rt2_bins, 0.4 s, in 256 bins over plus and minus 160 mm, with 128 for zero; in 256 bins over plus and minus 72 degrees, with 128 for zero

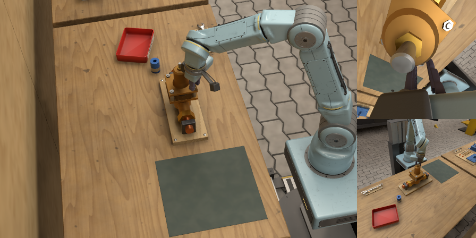R 488 -206 162, 9 -10 -99, -72 -69 1, 19. Base. Camera 693 1013 1480, -8 -64 -77, -98 18 -5

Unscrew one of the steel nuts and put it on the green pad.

0 131 123 128 133 130 52 188 128 128 128
